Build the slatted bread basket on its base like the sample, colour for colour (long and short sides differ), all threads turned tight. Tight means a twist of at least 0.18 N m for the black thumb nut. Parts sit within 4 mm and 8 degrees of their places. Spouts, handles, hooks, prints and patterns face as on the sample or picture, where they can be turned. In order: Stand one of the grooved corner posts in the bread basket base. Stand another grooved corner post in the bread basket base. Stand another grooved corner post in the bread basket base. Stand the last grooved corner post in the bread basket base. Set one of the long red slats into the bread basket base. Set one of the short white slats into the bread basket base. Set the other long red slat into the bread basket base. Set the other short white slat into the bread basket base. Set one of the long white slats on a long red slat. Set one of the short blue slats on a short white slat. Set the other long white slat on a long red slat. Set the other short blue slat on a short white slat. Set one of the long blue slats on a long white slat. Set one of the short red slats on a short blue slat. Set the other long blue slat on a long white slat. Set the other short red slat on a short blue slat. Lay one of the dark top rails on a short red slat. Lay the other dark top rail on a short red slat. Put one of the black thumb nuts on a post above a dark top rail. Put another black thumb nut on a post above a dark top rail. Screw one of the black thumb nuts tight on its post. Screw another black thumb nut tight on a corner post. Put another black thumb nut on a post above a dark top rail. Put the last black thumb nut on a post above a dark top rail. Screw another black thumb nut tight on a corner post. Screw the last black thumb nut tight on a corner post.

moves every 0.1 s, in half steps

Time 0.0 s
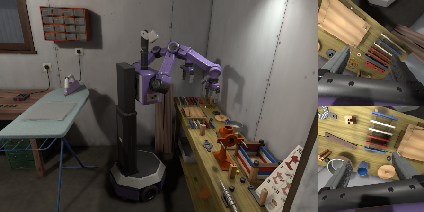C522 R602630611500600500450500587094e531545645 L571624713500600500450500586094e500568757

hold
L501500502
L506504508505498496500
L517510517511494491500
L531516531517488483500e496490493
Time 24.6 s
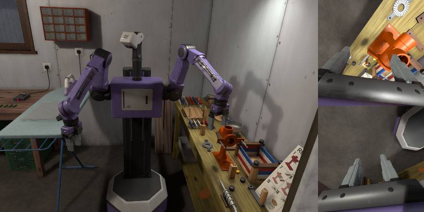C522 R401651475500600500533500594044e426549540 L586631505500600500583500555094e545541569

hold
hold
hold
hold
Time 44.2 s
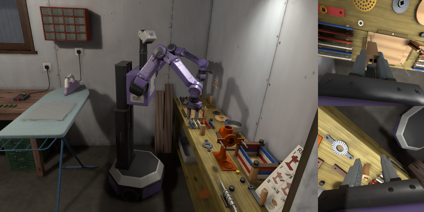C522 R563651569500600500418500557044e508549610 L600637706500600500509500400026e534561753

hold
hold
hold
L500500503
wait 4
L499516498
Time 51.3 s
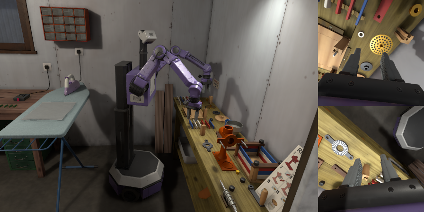C522 R563651569500600500418500557044e508549610 L619653727505599489590501544048e541563743

L523500525497448497500
L523498525497448497500
L522500526497448497500
L525500526497448497500
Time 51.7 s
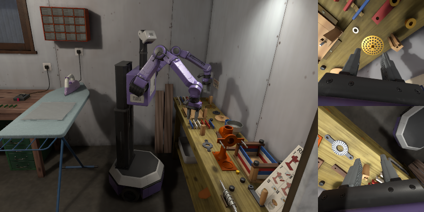C522 R563651569500600500418500557044e508549610 L623653731510599489573500568048e542563742

L523500528497448497500
L525500526497448497500
L522500526499448498500
L522498526500448497500
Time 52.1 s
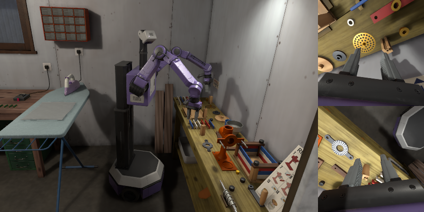C522 R563651569500600500418500557044e508549610 L627653735514599491551500586048e543564739

L522498526499448496500
L522500526499448496500
L522504523499448496500
L518506521500450497500
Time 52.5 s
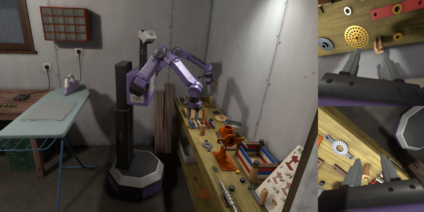C522 R563651568500600500418500557044e508549610 L630653739518598495525500597048e544565736

L517508517500454497500
L516510516500456497500
L512514514500456497500
L510518512500454497500
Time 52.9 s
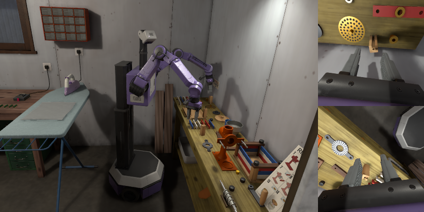C522 R563651568500600500418500557044e508549610 L633655742519598500499500600048e546566733

L511520509501454494500
L509520508502458496500
L507518505500464497500
L503512503500476497500
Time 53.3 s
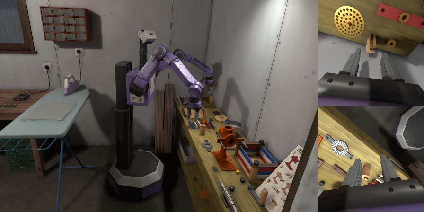C522 R563651568500600500418500557044e508549610 L634658743521598505476500597048e548568728

L501508502
L500504500500494500500
L500500500
hold
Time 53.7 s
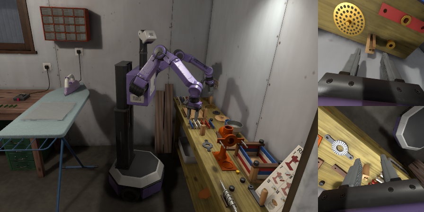C522 R563651569500600500418500557044e508549610 L635659743521598506470500595048e549569727

hold
L504516502500500500496
L510534502
L515556503500502500500
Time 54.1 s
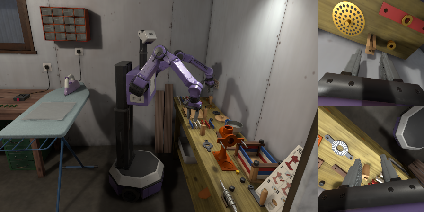C522 R563651568500600500418500557044e508549610 L635661744521598506470500595044e549570727

L518570503
L517566504
L511554504
L507536502
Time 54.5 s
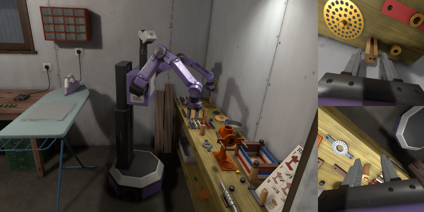C522 R563651569500600500418500557044e508549610 L638671744520598506471500596044e553577728

L506522501
hold
hold
hold
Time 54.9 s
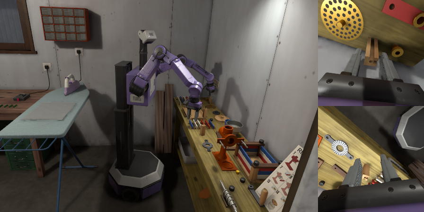C522 R563651569500600500418500557044e508549610 L638674744521598506471500596044e555579728

L498500501500500500460
L498500501500500500460
L498500501500500500462
L500500500
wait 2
L500480500
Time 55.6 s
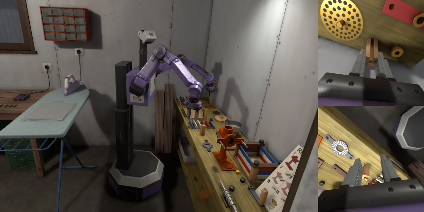C522 R563651569500600500418500557044e508549610 L638674744521598506471500596026e555579728

L500458500
L500422500
L499394498500502500500
L496372495500506500500
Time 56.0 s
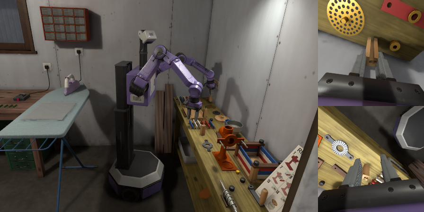C522 R563651569500600500418500557044e508549610 L638664744521598506471500596026e552574728

L492364491500510500500
L478370471500514500500
L460388450500516500500
L440420422500516500500
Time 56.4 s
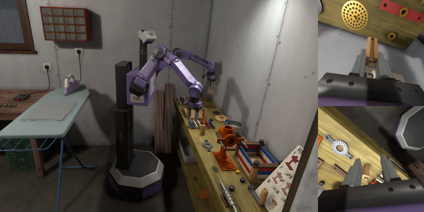C522 R563651569500600500418500557044e508549610 L636644741522598505477500597026e545564728

R499500498 L422450404501514502500
L413476390501514502500
L409490385501512502500
L408496384498512501500
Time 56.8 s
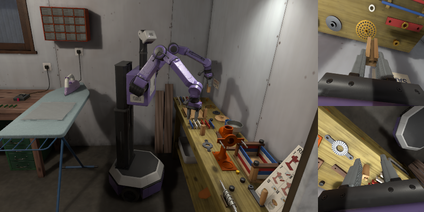C522 R563651568500600500418500557044e508549610 L624637725522597504485500599026e533553720

L408498387498512501500
L410498390498512501500
L416498396498512501500
L430498413500510503500
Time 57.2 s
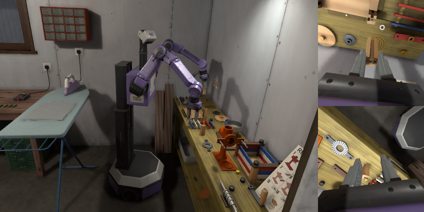C522 R563651568500600500418500557044e508549610 L610637708522597502491500600026e522546712

L446500433500508503500
L467500460
L483502480500502500500
hold
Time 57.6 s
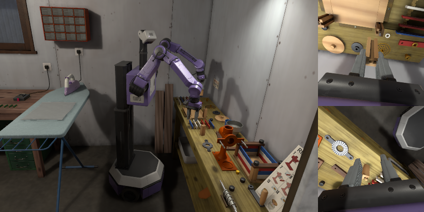C522 R563651568500600500418500557044e508549610 L603636699522598501495500600026e517544709

L499500498
hold
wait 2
B500500501
B500500511
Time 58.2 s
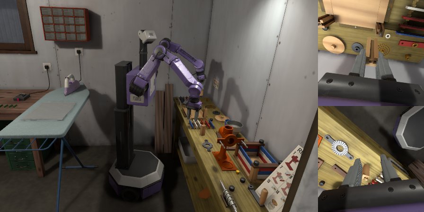C522 R563651568500600500418500557044e508549610 L603637699522598501494500600026e517544709

L500500500 B500500527
L500500503 B500500546
R502498506 B500500559
B500500564
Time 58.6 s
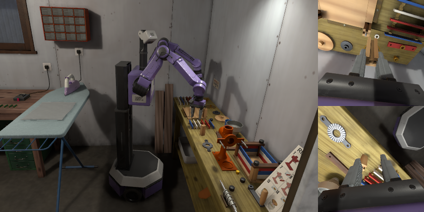C522 R574651580500600500412500547044e513549615 L598637714522598504483500599026e512544715

L498500504 B500500560
B500500549
B500500532
L500498497
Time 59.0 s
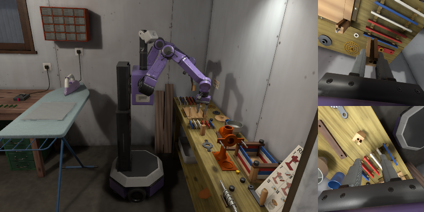C522 R585651598500600500406500534044e520549623 L589637734521598507469500595026e504544722

R499502496 L503500495
hold
R499500496 L502500496
hold
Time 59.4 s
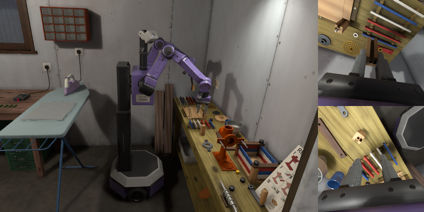C522 R585651597500600500406500534044e520549623 L590637734521598507469500595026e504544721

hold
hold
hold
R502502496500494500504 L499500496500506500500
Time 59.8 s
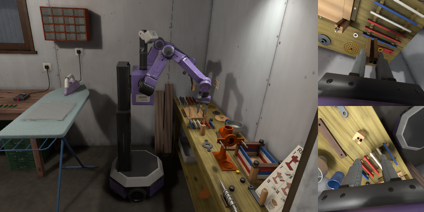C522 R585651597500600500406500534044e520549623 L590637734521598507469500595026e504544721

R501504492500486500500 L498500494500516500500
R503510485500476500500 L495500491500528500500
R505512481500468500500 L493500488500538500500
R505516475500460500500 L490500482500544500500
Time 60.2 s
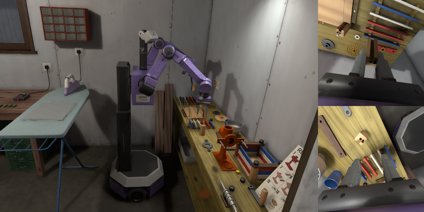C522 R585652596500600500403500524048e521549621 L589637733522598504481500598026e503544724

R507516474500456500500 L489500481500548500500
R507518471500454500500 L489500481500550500500
R507518471500452500500 L489500481500552500500
R507518471500452500500e515506464 L489500481500552500500
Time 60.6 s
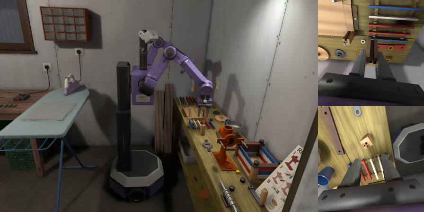C522 R586655591500600500400500499048e524549614 L587637730522598499507500600026e502543730

R507516471500452500500e513506466 L489500481498552501500
R507516471500454500500e513506468 L489500481500552500500
R507514474499458498500 L489498481500552500500
R505512478499466498500 L489500481500552500500
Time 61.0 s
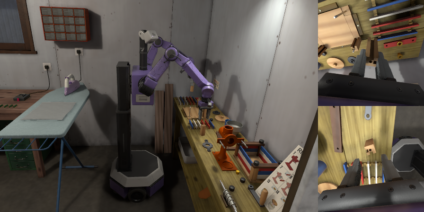C522 R587658587499600500403500474048e526550609 L586637727521598493535500594026e501543738

R504510483499474498500 L489500481500552500500
R502506490500484500500 L487500482500550500500
L487500482500550500500
L487500482500550500500
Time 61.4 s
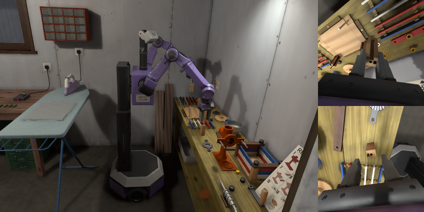C522 R588659585500600500407500463048e527551606 L584637724518598488557500582026e501544744

L487500482498552501500
L487498482498552501500
L487498482500552500500
L487500482500552500500
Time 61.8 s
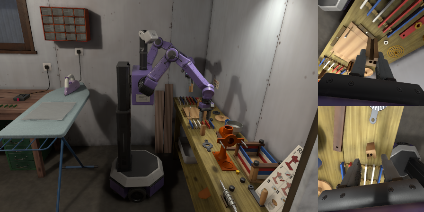C522 R588659585500600500407500463048e527551606 L582637721513598482580500560026e502546750

L487500482500552500500
L487500482500552500500
L486500483500552500500
L486500483500552500500
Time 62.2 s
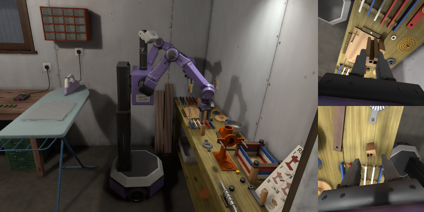C522 R588659585500600500407500463048e527551606 L580637718508598480594500535026e503549755

L486500483500550500500
L487500482500550500500
L489500483500550500500
L487500485500552500500
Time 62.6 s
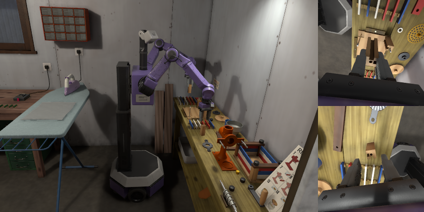C522 R588659585500600500407500463048e527551606 L578637715502598479600500508026e505552758

L487500485500552500500
L486500483500552500500
L486500483498552501500
L486500483500552500500
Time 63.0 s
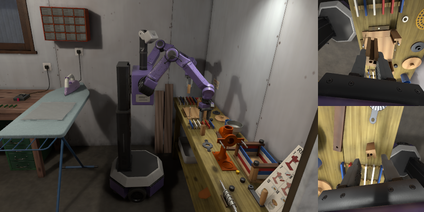C522 R588659585500600500407500463048e527551606 L576637712496598479598500479026e508554760

L487500485500552500500
L487500485500550500500
L487500485500550500500
L487500485498550501500
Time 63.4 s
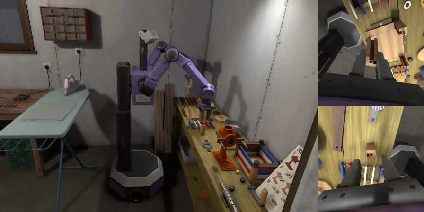C522 R588659585500600500407500463048e527551606 L574637710490598481588500453026e511556761

L487500485500552500500
L487500485500552500500
L487500487500552500500
L487500487500552500500
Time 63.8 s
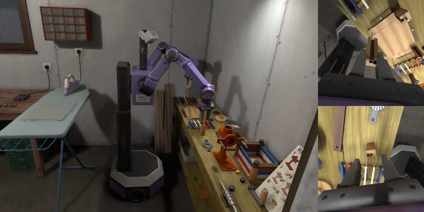C522 R588659585500600500407500463048e527551606 L572637708485598485571500430026e513558760

L487500487500552500500
L488500486500552500500
L487500485500552500500
L488500486500550500500
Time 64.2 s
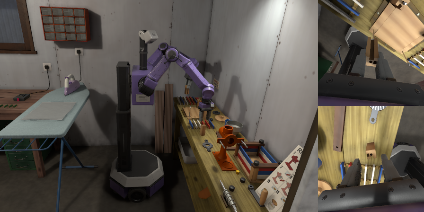C522 R588659585500600500407500463048e527551606 L570637706481598490548500412026e516560760

L488500486500550500500
L488500486500550500500
L490500488500546500500
L491500489500540500500
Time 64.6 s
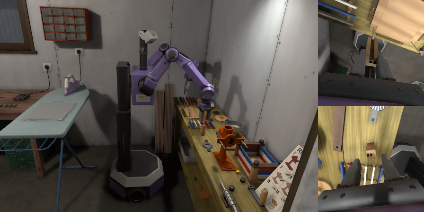C522 R588659585500600500407500463048e527551606 L568637704479598495523500403026e518561759

L494500492500530500500
hold
hold
hold
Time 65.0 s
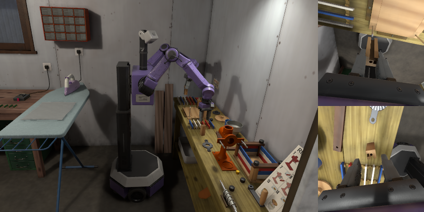C522 R588659585500600500407500463048e527551606 L567637703479598498510500400026e519562758

hold
R499516498500500500496 L500516500498502501500
R499534498500502500500 L500532500
R499556498 L500544500
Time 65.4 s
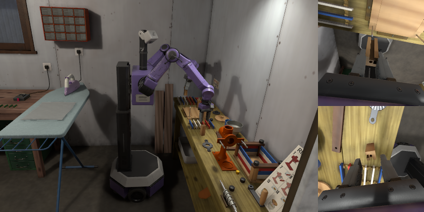C522 R588662584500600500407500463044e528551605 L567640703478598498509500400026e520563758

R500568500500504500500 L503542500
R500564500 L500536500
R499552498 L500530500
R499536498
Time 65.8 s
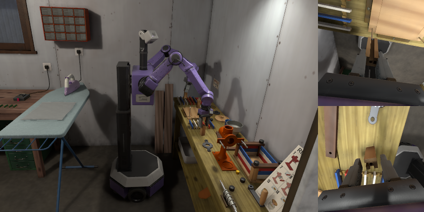C522 R588671584500600500406500465044e533555604 L567645703478597498509500400026e522565758

R499522498
R500512500
hold
hold
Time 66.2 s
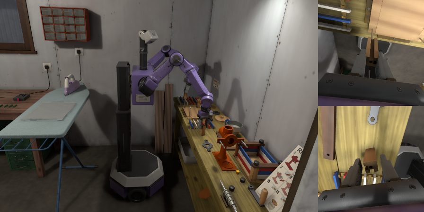C522 R588674584500600500406500465044e534557603 L567647703478598498509500400026e522565758

R498500501500500500460
R500500500500500500460 L500500500
R500500500500500500468
hold
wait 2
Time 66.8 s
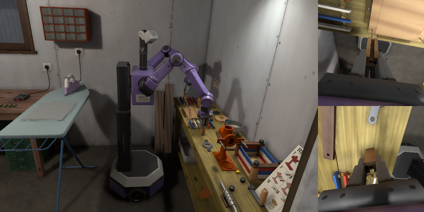C522 R588674584500600500406500465026e534557603 L567647703478598498509500400026e522565759

L500516500
L500534500
L498560501501500502500
L498578501
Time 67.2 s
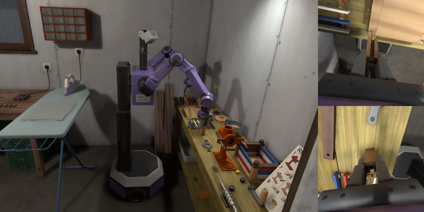C522 R588674584500600500406500465026e534557603 L567652703477597498509500400026e524567758

L498588501
L498588501503500500500e531540497
L498574501e526534497
L497558500
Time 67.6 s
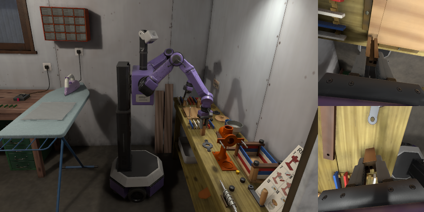C522 R588674584500600500406500465026e534557603 L567666703477597499509501400026e528572758

L498542501
L498532501
L498522501
hold
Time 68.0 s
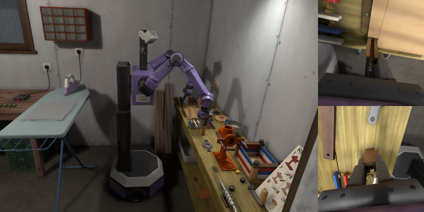C522 R588674584500600500406500465026e534557603 L567671703477597499509501400026e530575757

hold
hold
R500480500 L500502500501500502518
R500458500e479480512 L500500500
R500422500e460466518 L500488500
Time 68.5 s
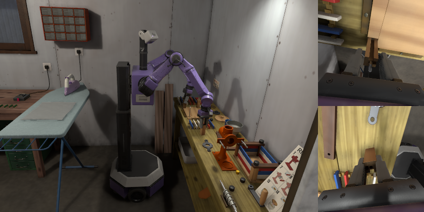C522 R588672584500600500406500465026e533556604 L567671703477597499509501400044e531575757

R498396501500502500500e447456521 L500468500
R498374504500506500500e436452520 L498444501
R496364511500510500500e431454524 L498424501
R491372533500512500500e429458536 L500414500
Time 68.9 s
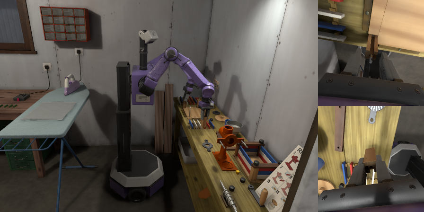C522 R588654585500600500406500467026e524549607 L567664703477597500509502400044e528572757

R485388560500514500500e430466551 L500412500
R477422595500514500500 L500424500
R471454618501514502500 L500440500
R467478635501514502500 L500464500
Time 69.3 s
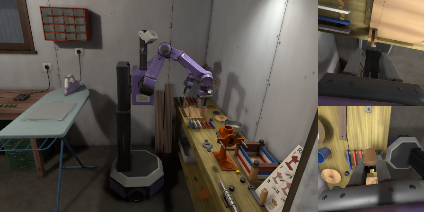C522 R585639597501600500403501474026e513544616 L567652703477597499509502400044e524567758

R466492640501514502500e453492550
R466498640501514502500e459490526
R466500643501512502500e467488501
R466498643501512502500e475488489
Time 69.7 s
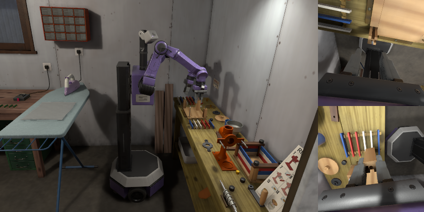C522 R580638619500600499402500481026e506542622 L567649703477597500509502400044e524566758

R466498643501512502500e486492483
R468498639502512499500e497496481
R470498629502510499500e507498481
R476496609502508499500e511500483
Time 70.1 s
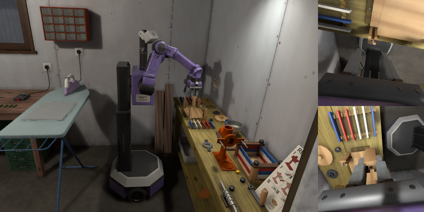C522 R575638640500600499401500488026e504541620 L567649703477597500509502400044e524566758

R480498582503506500500e516502484
R488498551e512502490
Re508502494
hold
